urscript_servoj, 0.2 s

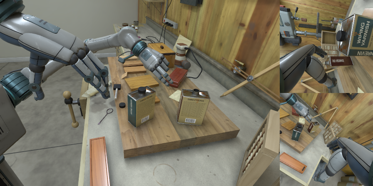R joints 151 23 71 74 -25 -93 51, 499 0 395, 0 0 -100, 88 47 0, 93, tips 15 -10 122, 21 103 119, 4 105 123, -13 105 119, -28 101 98. L joints 132 73 68 89 95 57 106, 636 370 248, 64 23 -73, -49 86 -15, 84, tips 15 2 122, 23 -96 121, 6 -97 123, -9 -32 78, -18 -32 70. Torso joints 771. Camera 676 -215 557, -19 81 -55, 97 24 2
servoj([2.6289, 0.3944, 1.2429, 1.2978, -0.4397, -1.6186, 0.8880]) # right
rq_move(0) # right
set_thumb([0.015, -0.010, 0.122]) # right
set_index([0.021, 0.103, 0.119]) # right
set_middle([0.004, 0.105, 0.123]) # right
set_ring([-0.013, 0.105, 0.119]) # right
set_little([-0.028, 0.101, 0.098]) # right
servoj([2.3113, 1.2807, 1.1828, 1.5498, 1.6561, 1.0002, 1.8423]) # left
rq_move(26) # left
set_thumb([0.015, 0.002, 0.122]) # left
set_index([0.023, -0.096, 0.121]) # left
set_middle([0.006, -0.097, 0.123]) # left
set_ring([-0.009, -0.032, 0.078]) # left
set_little([-0.018, -0.032, 0.070]) # left
set_torso([0.771])

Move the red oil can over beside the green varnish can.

servoj([2.6282, 0.3943, 1.2431, 1.2969, -0.4390, -1.6187, 0.8876]) # right
servoj([2.2299, 1.2129, 1.2106, 1.4380, 1.8184, 0.9808, 1.5780]) # left
set_index([0.023, -0.096, 0.122]) # left
set_little([-0.018, -0.032, 0.071]) # left
